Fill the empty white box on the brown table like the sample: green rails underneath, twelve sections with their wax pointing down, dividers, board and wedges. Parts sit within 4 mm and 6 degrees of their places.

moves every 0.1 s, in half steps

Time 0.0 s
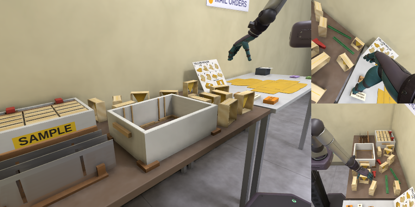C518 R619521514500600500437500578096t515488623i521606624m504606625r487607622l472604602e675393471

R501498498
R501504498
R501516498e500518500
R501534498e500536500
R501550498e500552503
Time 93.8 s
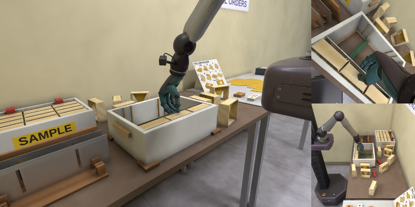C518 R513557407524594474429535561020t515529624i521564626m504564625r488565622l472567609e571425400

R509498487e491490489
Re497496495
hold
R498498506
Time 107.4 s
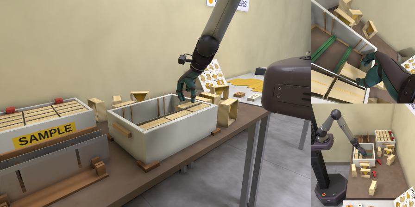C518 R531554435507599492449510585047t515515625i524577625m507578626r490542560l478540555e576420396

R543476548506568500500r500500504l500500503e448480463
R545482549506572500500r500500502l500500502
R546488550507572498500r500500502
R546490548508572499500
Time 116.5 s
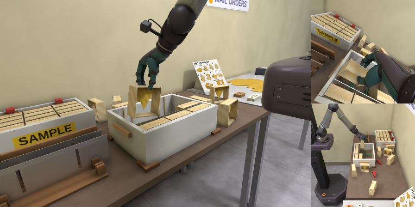C518 R489532404483598490438497579034t515521624i524571625m506570625r490543556l478541551e567409379

R497586495499500502500
R495588493
R497584492
R497576495
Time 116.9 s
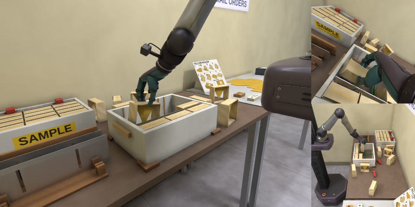C518 R488547403483598489438498579034t515521624i524571625m506570625r490543556l478541551e563422394

R500560497
R500544497
R500526497501500496500
R495514493502500491500
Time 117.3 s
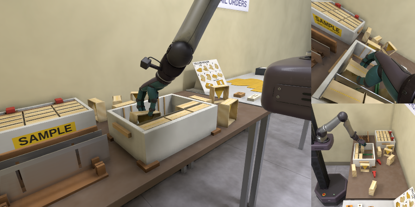C518 R487555403484598490438498579034t515521624i524571625m506570625r490543556l478541551e560430400

R494506492505500488500
R492504491506500487500
R492504491505500485500e461490469
R491504492505498485500e462492467
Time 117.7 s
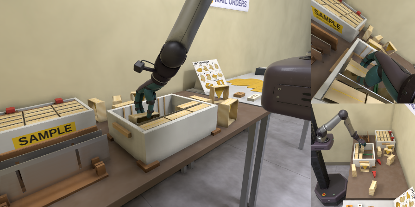C518 R486556401492599492438501579034t515521624i524571625m506570625r490543556l478541551e553428395

R491504492503498487500e461492466
R491504492503500487500e460490463
R496502489500500487500
R500500487498500487500
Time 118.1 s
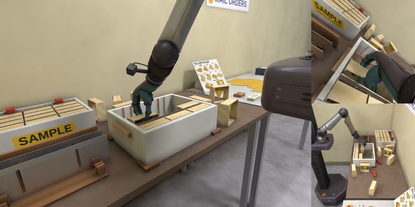C518 R485557400500600493438505578034t515521624i524571625m506570625r490543556l478541551e547427390

R505500488495500488500
R503500490494500489500
R504500493494500492500
R502502494497498495500
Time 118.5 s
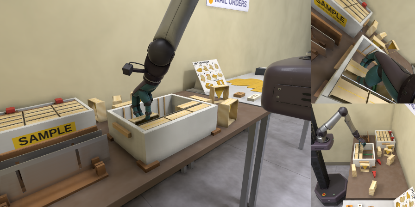C518 R485557398506599490439511578034t515521624i524571625m506570625r490543556l478541551e544425385

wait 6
R503500497
hold
hold
hold
R503498497t500506499i499497499m500497499
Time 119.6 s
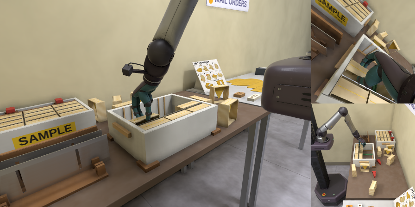C518 R485558398506599490438512578034t515521624i524571625m506570625r490543556l478541551e543425385

R503496497t501500500i500499500m500499500
Rt500498500i500502500m500502500
Rt500497500i500503500m500503500
hold
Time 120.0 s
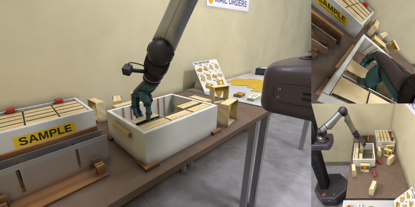C518 R485557397507599490438512578040t515518624i523573625m506573625r490543556l478541551e543425385

hold
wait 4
R503498503
hold
R503498503
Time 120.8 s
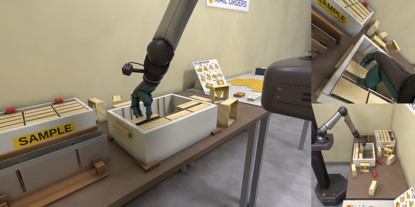C518 R485557398507599490438512578041t515517624i523574625m506574625r490543556l478541551e543425385

hold
hold
R513476509t500498500i500503500m500504500r500498504l500499503
R526456522500502500500i500504500
R553450551502510501500t500499500r500498507l501498506
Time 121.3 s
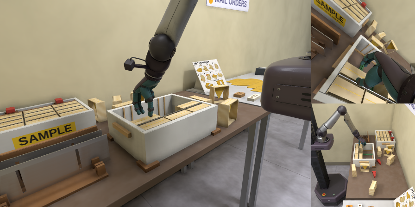C518 R487553400506599490439512578046t515516624i523577625m506577625r490541559l478540554e546422383

R578464575503522500500r500500504
R592480587504540498500r500500504l500500503
R588490584506556500500l500500502
R584496577507566498500r500500502l500500502
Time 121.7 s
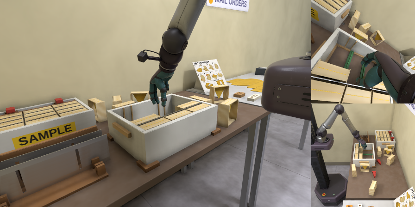C518 R502549414504599491460510591047t515516624i523578625m506578625r490541564l478539558e553417383

R579498574507570498500r500500502
R575500570507572498500e505508515
R573500566507572498500r500499501
R571500564508572497500
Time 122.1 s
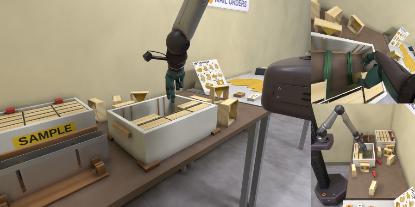C518 R514550426502600493501507600047t515516624i523578625m506578625r490541566l478539559e554418385

R570498566508572497500
R570498566508572497500
R570498566507572498500
R572498567507572498500
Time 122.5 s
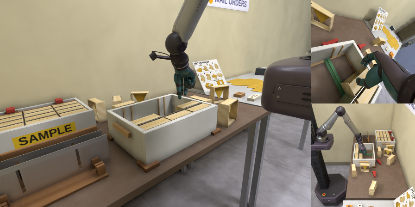C518 R526549438501600497543502590047t515516624i523578625m506578625r490540566l478539559e555421389

R575500570507572498500
R579500574508572497500
R584504577507568498500
R588510584507552498500
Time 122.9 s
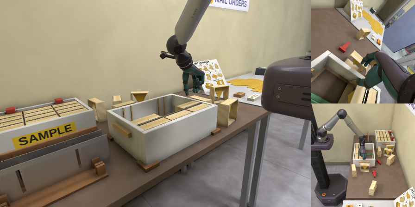C518 R540550451502600501576498564047t515516624i523578625m506578625r490540566l478539559e556426395

R590518586504532498500
R570534566
R544542541
R518534516
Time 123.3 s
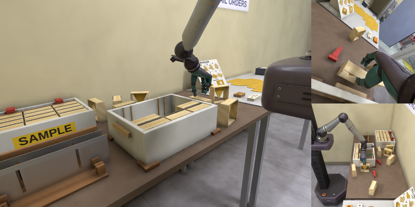C518 R551556462503600502582497557047t515516624i523578625m506578625r490540566l478539559e560432402

R507518504502500501500
hold
hold
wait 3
R500500497
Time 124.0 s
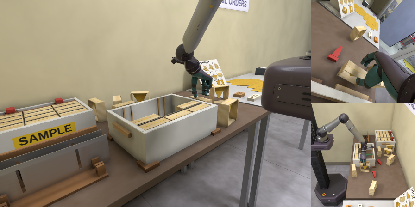C518 R551557462502600502582497557047t515516624i523578625m506578625r490540566l478539559e560434403

hold
R500498497
R500498497
hold
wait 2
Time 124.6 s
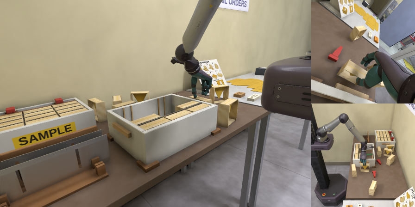C518 R551557462502600502582497557047t515516624i523578625m506578625r490540566l478539559e560434403

R502514501
R503528503498500499500
R503526503
R502514501
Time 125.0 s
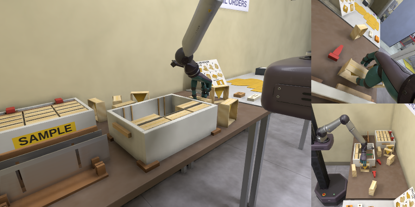C518 R551561462503600501582497557047t515516624i523578625m506578625r490540566l478539559e559437405

hold
hold
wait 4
Rt500505500i500496500m500496500
hold
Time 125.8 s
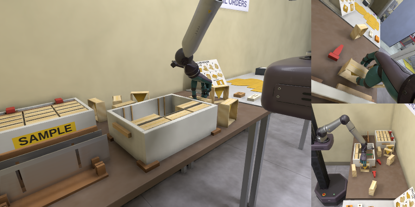C518 R551561462503600501582497557042t515518624i523576625m506576625r490540566l478539559e559437405

Ri500496500m500496500
Rt500504500i500496500m500496500
Ri500496500m500496500
Rt500499500i500496500m500499500
R501500498t500503500i501500500
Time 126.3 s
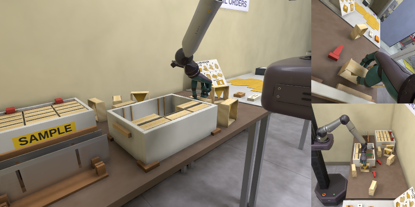C518 R551561462503600501582497557037t515519624i523571625m506572625r490540566l478539559e559437405

Rt501508499i500499500m500498499r500500498l501500499
Rt501513497i500497499m500495498r500500497l501500497
Rt501511498i499496499
Rt501511498i499494499m500493499r500500497l501500497
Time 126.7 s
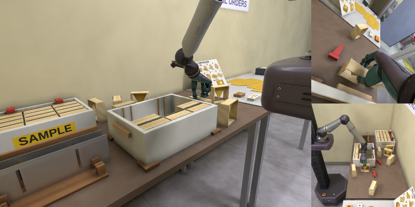C518 R551561462503600501582497557035t515522624i524572625m506572625r490540563l479539556e559437405

Rr500500497
Rl500500498
Rr500500497l500500498
hold
Rr500501497l500501498
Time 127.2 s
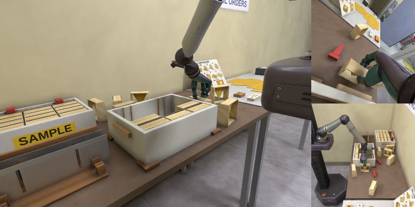C518 R551561462503600501582497557034t515522624i523572625m506571625r491540559l479539553e559437405

R501494498
R501468498
R501436498r499501499l500501499
R503396500e525434461
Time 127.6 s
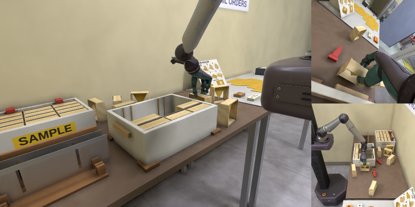C518 R551555462503600502582497557034t515522624i523572625m506571625r490541557l479541552e560434403

R500366497
R492350491r500501499l500501499
R483352480500496500500
R466386460500480500500
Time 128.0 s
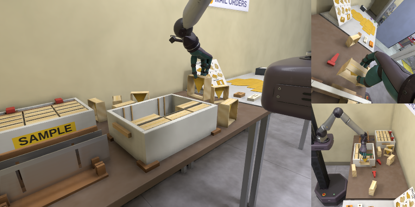C518 R549530461503600502581497558034t515522624i523572625m506571625r490542556l478542551e566420393

R450428441498460499500
R441466431500442497500
R442486432500434497500
R446496435500430497500
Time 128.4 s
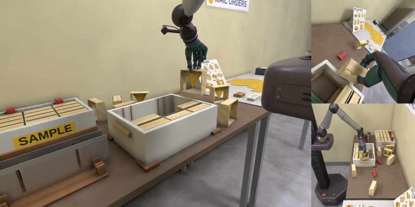C518 R539524450504600503558496581034t515522624i523572625m506571625r490542556l478542551e568411383

R447498439498428499500
R449498440498428499500
R450498441498428499500
R452498443498428499500
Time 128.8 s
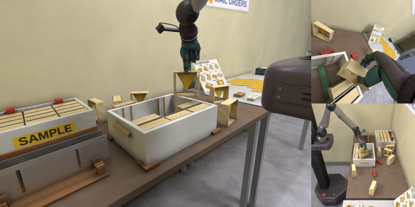C518 R530524440504600504518496598034t515522624i523572625m506571625r490542556l478542551e571406376

R452500443498428499500
R453500441498428499500
R452500440500428500500
R449498437500428500500
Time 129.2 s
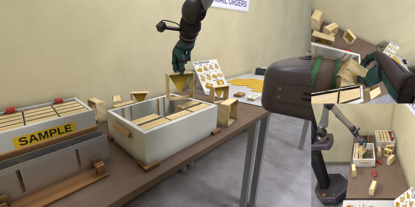C518 R521524430503600505475496597034t515522624i523572625m506571625r490542556l478542551e573403371

R446498435500430500500
R442500432498436499500
R441502431498446499500
R447510439500464500500
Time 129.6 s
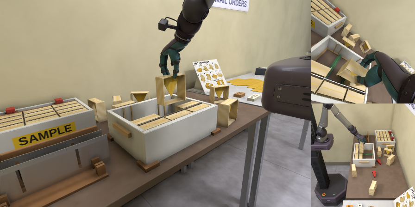C518 R510524419502600505442497581034t515522624i523572625m506571625r490542556l478542551e573402369

R461516450
R479514472
R490508487
Rt499511498m500494498r500501500
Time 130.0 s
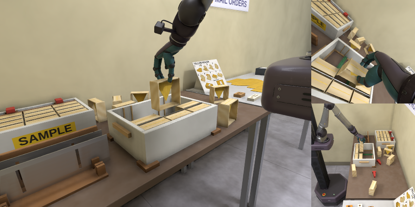C518 R506527414502600506438497579034t515522624i523572625m506571625r490542556l478542551e571403371

hold
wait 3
R503498500
R504498501
Rt502512498
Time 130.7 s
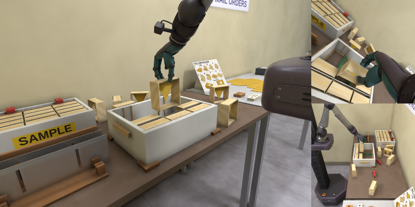C518 R506527414502600506439497579034t514522624i523571625m506571625r490543556l478542551e571404371

hold
hold
R503514500503500497500
R500532500504502495500
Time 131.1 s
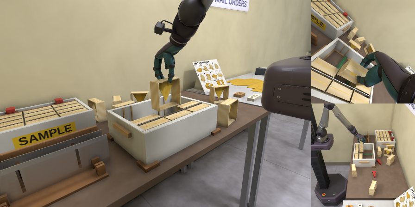C518 R506527414502600506439497579034t515522624i523571625m506571625r490543556l478542551e571404371

R500558500
R502576501
R504590501
R504592501
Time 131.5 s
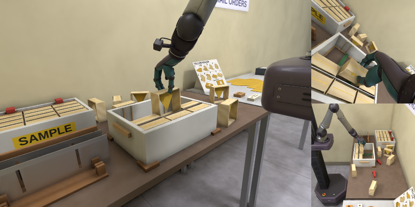C518 R506539414504600507439497579034t515522624i523571625m506571625r490543556l478542551e566411383

R504584498
R504570498e485564566
R504544498
hold
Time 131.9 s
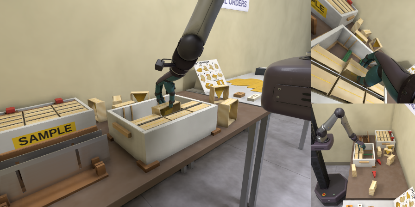C518 R507552414504600507439497579034t515522624i523571625m506571625r490543556l478542551e563422394

hold
R501500498
hold
hold
hold
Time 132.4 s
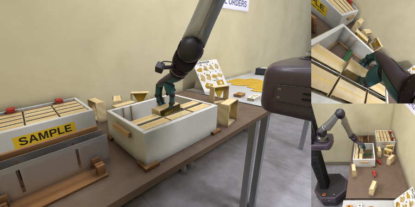C518 R507553414504600507439496579034t515522624i523571625m506571625r490543556l478542551e563423395

R503506500500498500500
R502512501500496500500
R502512501
R502506501499498502500
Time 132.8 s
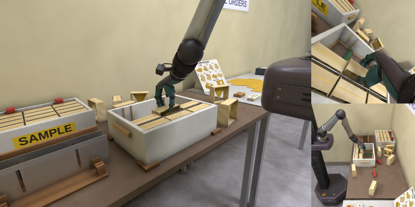C518 R506555415504600507438497578034t515522624i523571625m506571625r490543556l478542551e562425397

R503502500497500503500
R501500498497500503500
R501500498497500503500
R503502500497500503500
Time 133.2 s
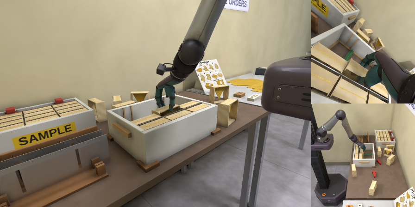C518 R506555415502600506438497578034t515522624i523571625m506571625r490543556l478542551e563425398

R504504501496500502500
R505506504493500499500
R506506505490500497500
R506506505488500495500
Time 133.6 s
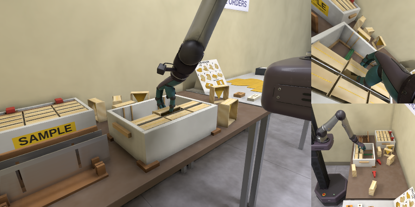C518 R507556415503600501438501578034t515522624i523571625m506571625r490543556l478542551e564426398

R506504502488500492500
R506502500488500492500
hold
R501500498
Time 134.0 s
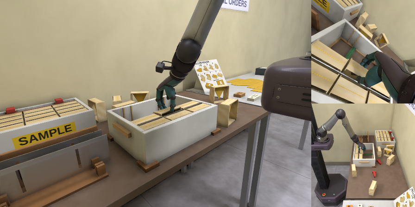C518 R508557415507600495438508578034t515522624i523571625m506571625r490543556l478542551e562424396

R503502500498500499500
hold
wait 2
R501496498t500509498i500496499m500496498
Rt500503500i500499500m500498500
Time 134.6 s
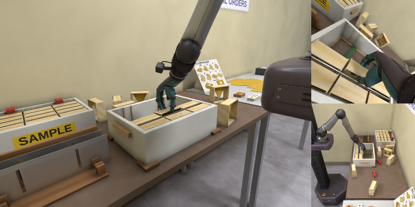C518 R508557415507600495438509578034t515522624i523571625m506571625r490543556l478542551e562424396

R501494498t500499500i500501500m500501500
R503492497t500497500i500503500m500503500
R503486497t500497500i500503500m500503500
R501478498
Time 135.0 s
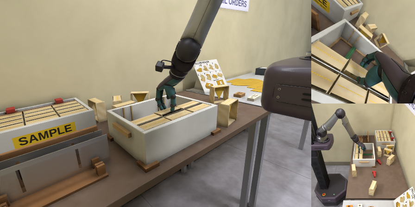C518 R508556415507600495438508578040t515519625i524574625m507574625r490543556l478542551e562423394

R503470500t500499500r500498502l500499501
R503466500r500499504l501498505
R503474500r500497505l500498504
Rr500499506l501498504
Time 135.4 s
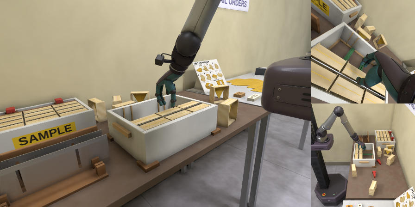C518 R508551415507600495438508578042t515518625i524575625m507575625r490541560l478540554e562418390

Rl501498503
Rr500501503l501499503
Rr500500502
Rr500500502
Rt500499500i500502500m500501500l500500501
